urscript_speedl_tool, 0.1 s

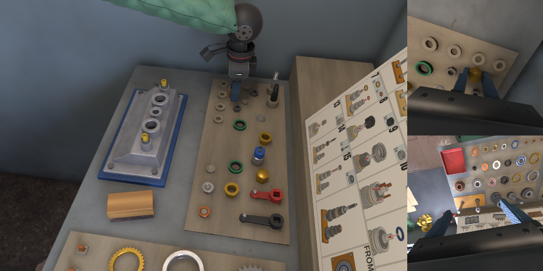R -90 201 -212, 0 100 0, 6 0 100, 110. L 99 584 662, 0 100 0, 6 0 100, 30. Base. Camera 601, 2 76 65, 100 -2 0

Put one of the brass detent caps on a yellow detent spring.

speedl(in_tool([0.000, 0.000, 0.000, 0.00, 0.00, 0.00]), a=5) # right
rq_move(0) # right
speedl(in_tool([0.000, 0.000, 0.000, 0.00, 0.00, 0.00]), a=5) # left
rq_move(255) # left
set_base([0.000, 0.000, 0.00])
